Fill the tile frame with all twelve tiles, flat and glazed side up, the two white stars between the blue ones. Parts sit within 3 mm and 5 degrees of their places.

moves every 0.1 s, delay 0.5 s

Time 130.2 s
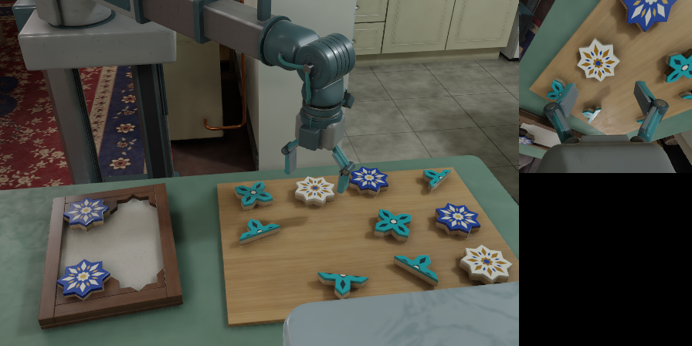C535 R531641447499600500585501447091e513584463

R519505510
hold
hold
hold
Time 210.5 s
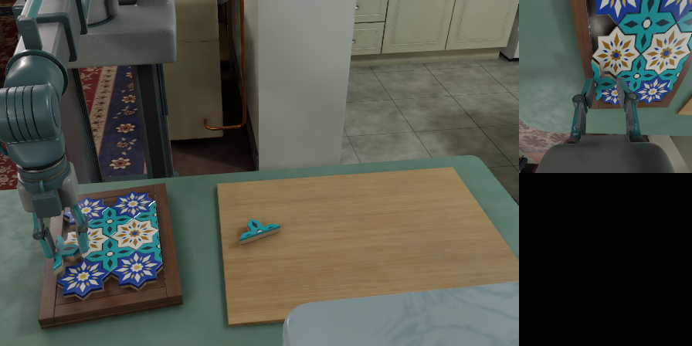C535 R427640402500600500597500523037e422583426

R500507500
R500507500
R500508500
R500508500
R499508500
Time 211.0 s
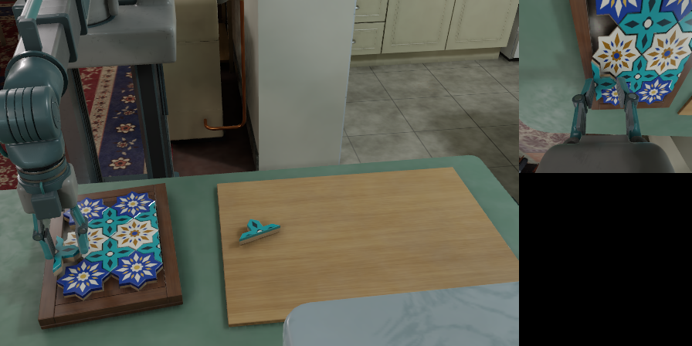C535 R427641402500600500597500523037e422584426

R500506500
R500504500
R500502500500500500510
R500501500500500500507
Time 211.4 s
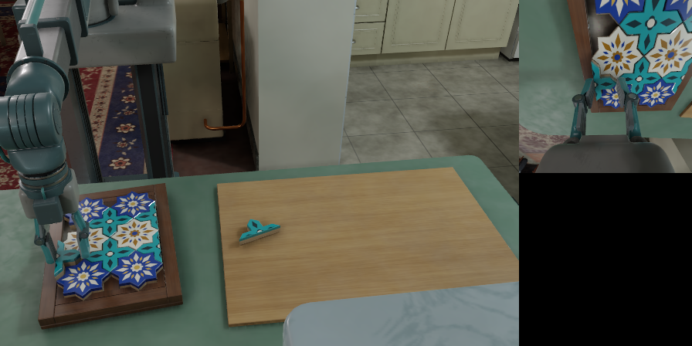C535 R427644402500600500597500523037e422586426

hold
hold
hold
hold
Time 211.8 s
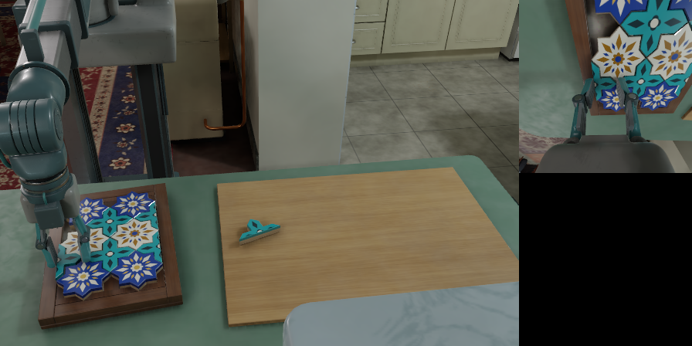C535 R427646402500600500597500523037e422587426

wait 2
R500494500
R502487501500498500500
R513481504500488500500
R528479509500477500506
R545484514500466500500
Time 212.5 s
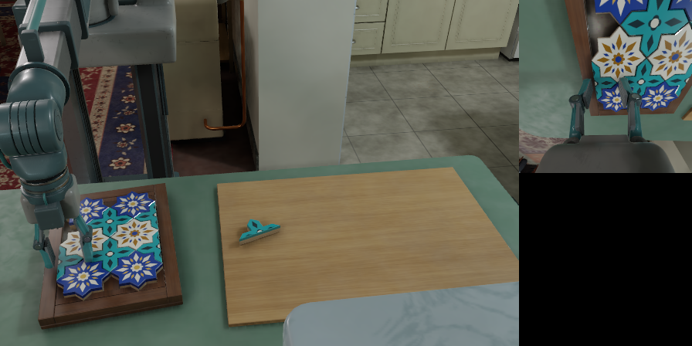C535 R427646402500600500597500523045e422587426

R557489517500458500500
R564495519500454500500
R568497520500452500500
R569499520500452500500
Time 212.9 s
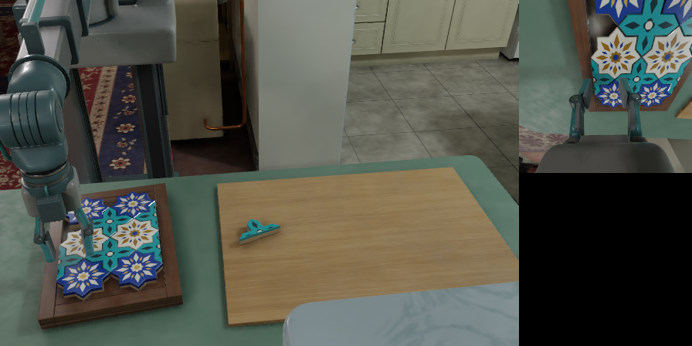C535 R432640403500600500593500536048e425583427

R569500520500452500500
R569500521500452500500
R569501521500452500500
R569501521500452499500
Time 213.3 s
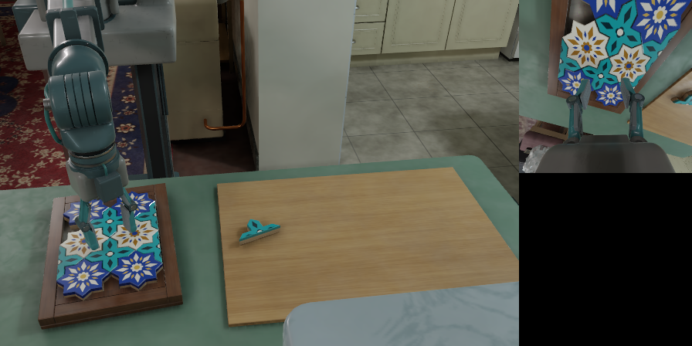C535 R452638410500600500565500576051e441581432

R569503520500452499500
R564504519500455499500
R558506517500459500500
R545507513500468500500
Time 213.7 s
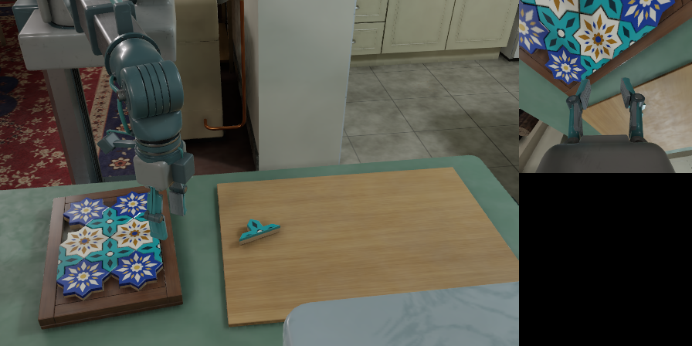C535 R473638417499600500518500598051e460581438

R532507509500477500500
R519505506501486499500
hold
hold
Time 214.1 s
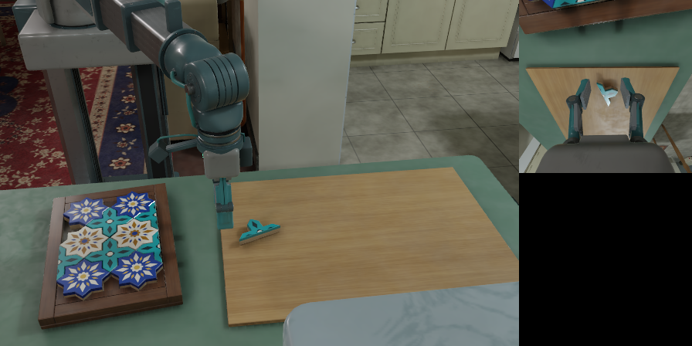C535 R491639422500600500474500597051e477582443

hold
R500500500500500500500
hold
R500501500
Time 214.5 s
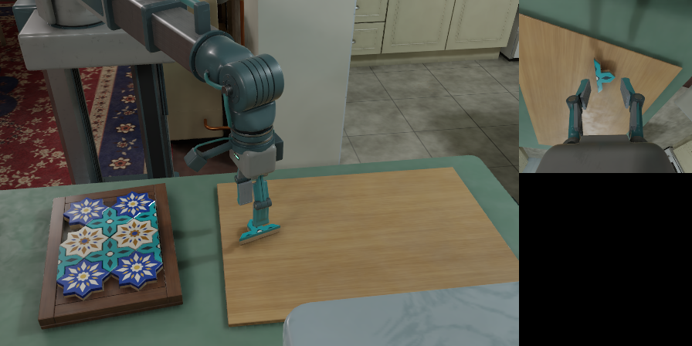C535 R499641425500600500455500589051e484583445

R500508500
R500516500500501500500
R500520500
R500520500
R500514500
R500509500500500500460
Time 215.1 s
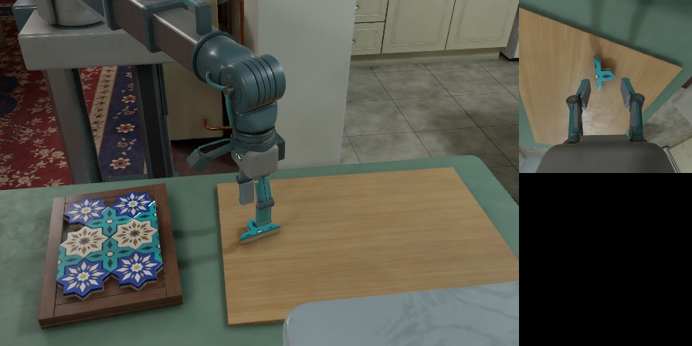C535 R499642425500600500455500589051e484584445

R500505500500500500460
R500502500500500500460
R501501500500500500460
R501501500500500500490
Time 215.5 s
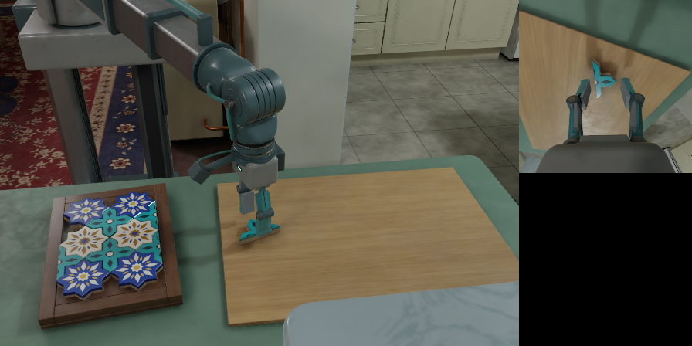C535 R499648425500600500455500589051e485589445

R501501501500500500490
R500501501500500500490
hold
R500501500
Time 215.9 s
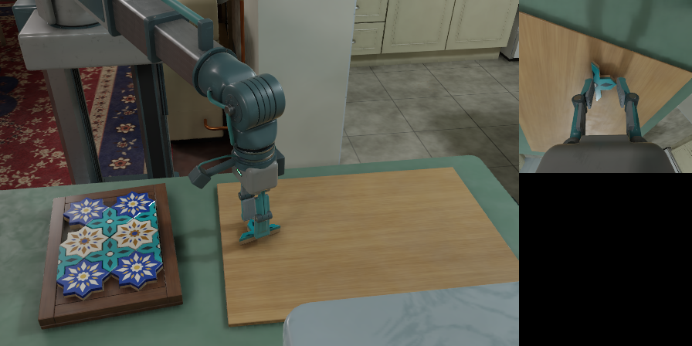C535 R499649425500600500455500589038e485590445

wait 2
R500494500
R498486500500502500500
R490474500500509500500
R478467500500519500500
R460470499500531500500
R444479499500540500500
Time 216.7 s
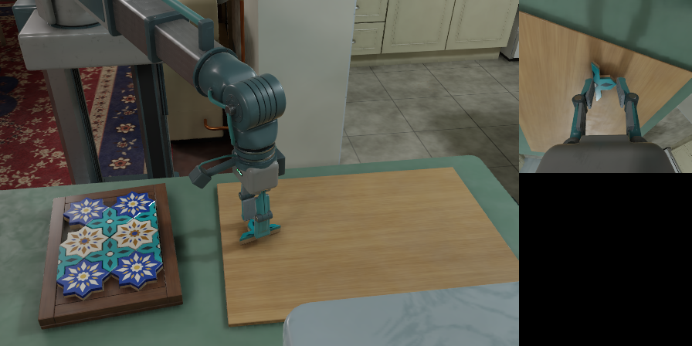C535 R500649425500600500455500589038e485590445

R432489498500546500500
R427495499500548500500
R425498499500548501500
R425500499500549501500
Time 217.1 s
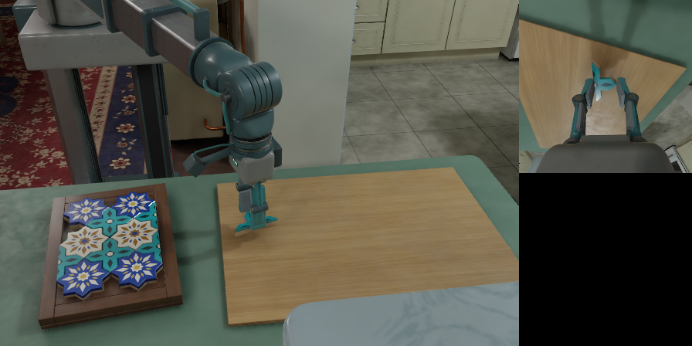C535 R496641425500600500466500594038e480582445

R425500499500549501500
R425500499500549501500
R425501499500549501500
R425503498500548501500
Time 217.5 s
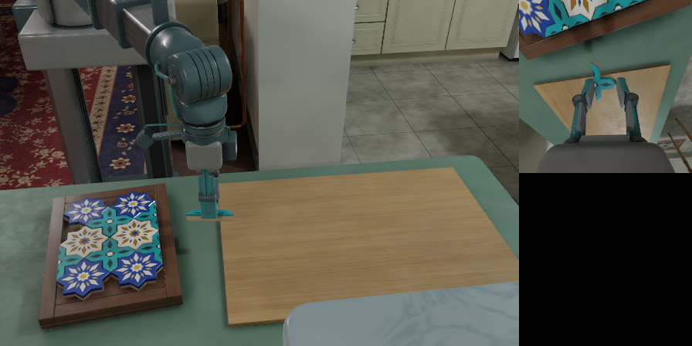C535 R475637424501600500514500599038e460580446

R429505498500546500500
R436507499500542500500
R450508499500533500500
R464508500500524501500
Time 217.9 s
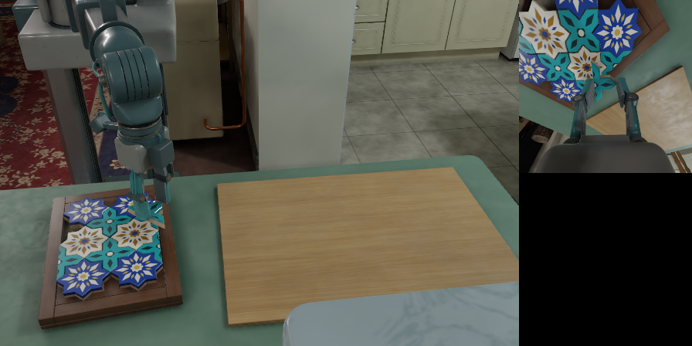C535 R451637423500600500563500578038e439580446

R479506499500514501500
hold
R496501500
hold
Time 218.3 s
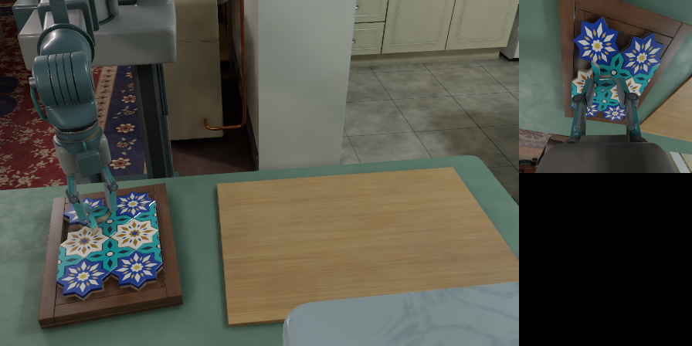C535 R430639422501600500592499539038e422582446

hold
R500500500
hold
R500502500500501500500
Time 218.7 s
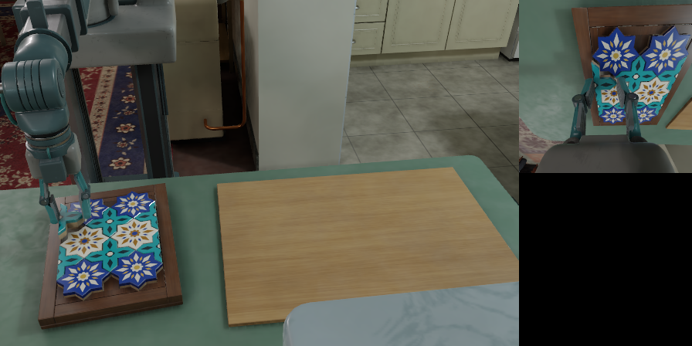C535 R423641422500600500597500523038e418583446

R500504500
R500506500
R501507500
R501508500
R500508500
R500508500
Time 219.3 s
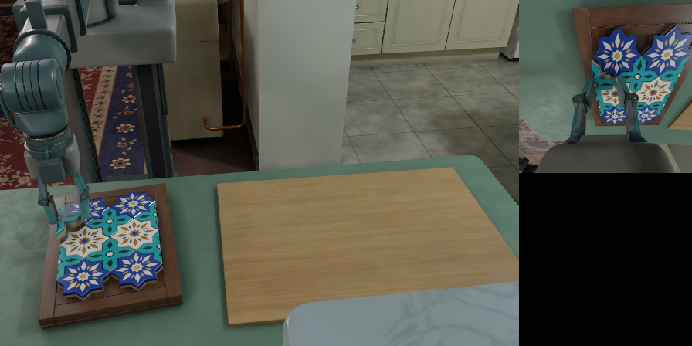C535 R422641422500600500597500523038e418583446

R500507500
R500506500
R500504500500500500510
R500502500500500500507
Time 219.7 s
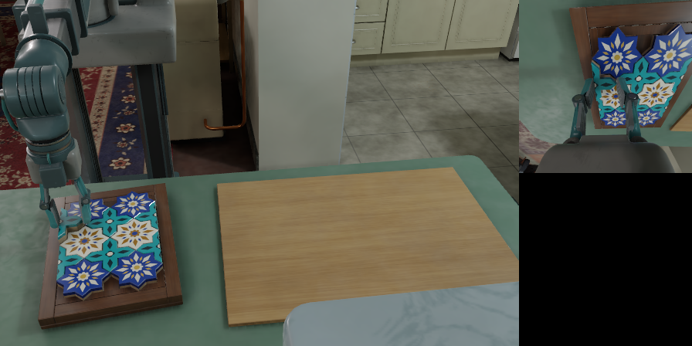C535 R423644422500600500597500522038e418585446

hold
hold
hold
hold
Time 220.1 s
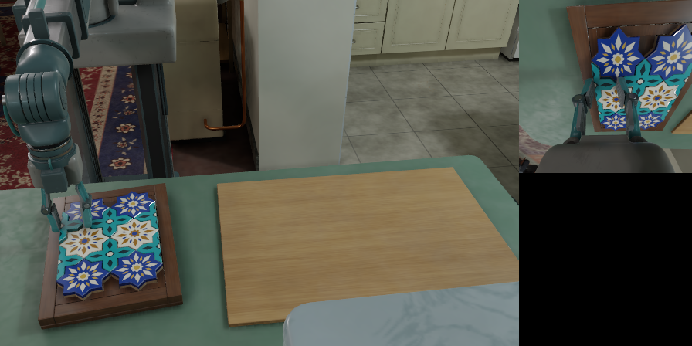C535 R423645422500600500597500522038e418587446

R500494500
R500486500500500500540
R500470500500500500540
R500455500500500500540
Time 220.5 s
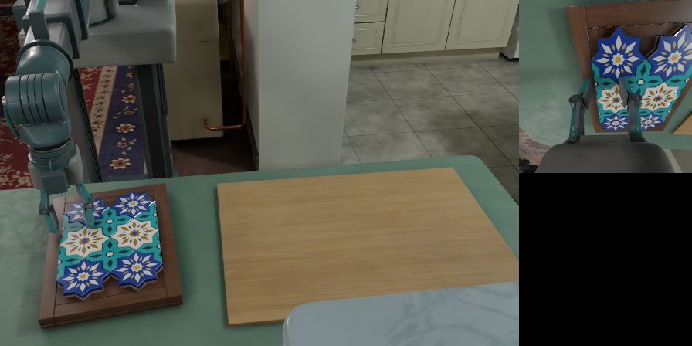C535 R423646422500600500597500522045e418587446

R500441500500500500540
R500433501500500500534
R500436501
R500444501
R500463500
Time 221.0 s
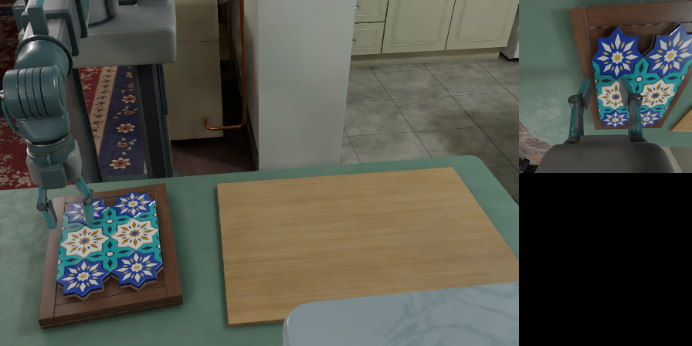C535 R423638422500600500597500522062e418581446

R500479500
hold
hold
hold
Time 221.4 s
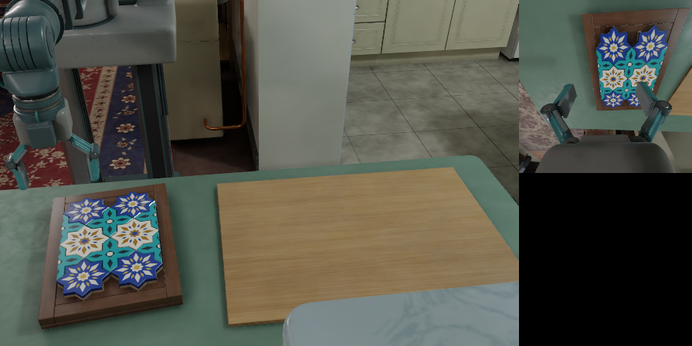C535 R423618422500600500597500522096e418564446

hold
hold
hold
hold
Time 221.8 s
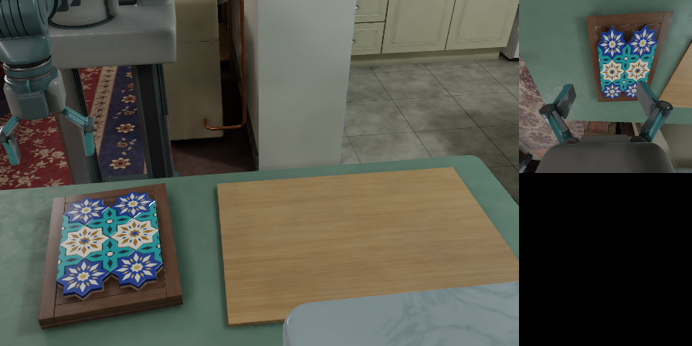C535 R423613422500600500597500522096e418560446

hold
hold
hold
hold
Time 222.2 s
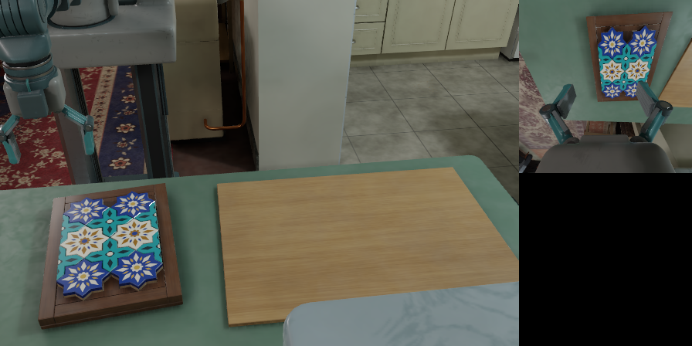C535 R423613422500600500597500522096e418560446

hold
hold
hold
hold
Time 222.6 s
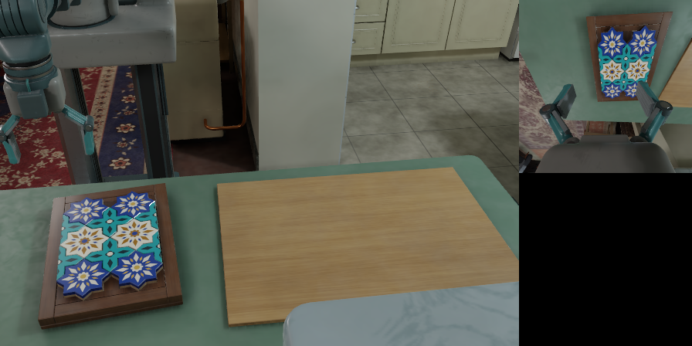C535 R423613422500600500597500522096e418560446

done
